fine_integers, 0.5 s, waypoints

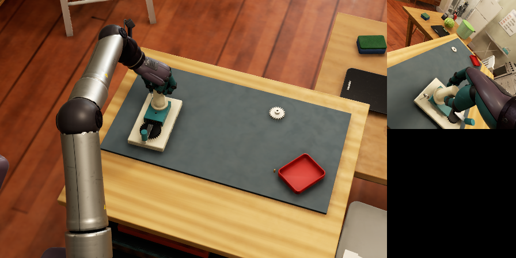R 683 96 126, 0 1 -100, 26 -96 -1, 23, tips 16 27 124, 24 65 125, 6 67 124, -10 41 57, -22 41 52. Base. Camera -435 -429 1555, 57 21 -80, 35 -94 0
68267,9568,12639,-31051,-4183,22,2350,1563,2709,12411,2365,6463,12483,571,6654,12441,-987,4070,5741,-2163,4093,5202,0,0,0

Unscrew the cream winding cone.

68107,9509,12642,-24476,-19601,-48,866,1672,5217,11595,2206,5441,12167,575,5643,12130,-981,4327,5554,-2163,4193,5102,2,7,-3
